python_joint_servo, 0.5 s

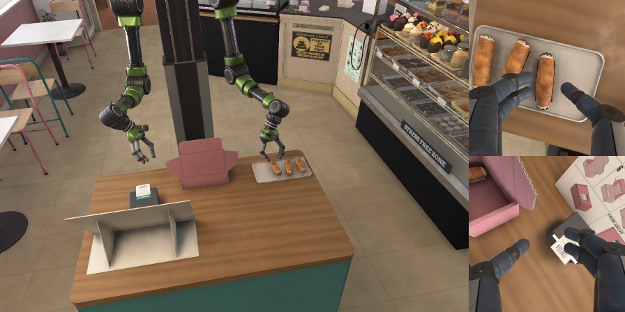R joints 15 7 95 37 -114 10, 556 -211 193, 53 37 -76, 81 -49 33, 45, tips 0 -31 145, 12 31 147, -12 30 146. L joints 25 6 81 40 -83 62, 543 361 84, 32 13 -94, 16 -98 -8, 36, tips 0 27 145, 12 -26 146, -12 -26 147. Torso joints 781. Base. Camera 1808 10 1123, -78 10 -62, 16 99 -4
right.servo_j([0.258, 0.118, 1.652, 0.653, -1.992, 0.170])
right.gripper.move(0.045)
right.move_thumb(0.000, -0.031, 0.145)
right.move_index(0.012, 0.031, 0.147)
right.move_middle(-0.012, 0.030, 0.146)
left.servo_j([0.445, 0.107, 1.416, 0.690, -1.446, 1.083])
left.gripper.move(0.036)
left.move_thumb(0.000, 0.027, 0.145)
left.move_index(0.012, -0.026, 0.146)
left.move_middle(-0.012, -0.026, 0.147)
torso.move(0.781)
base.move(0.000, 0.000, 0.000)

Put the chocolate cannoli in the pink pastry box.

right.move_thumb(0.000, -0.032, 0.145)
right.move_middle(-0.012, 0.031, 0.146)
left.servo_j([0.445, 0.110, 1.401, 0.687, -1.433, 1.074])
left.move_thumb(0.000, 0.028, 0.145)
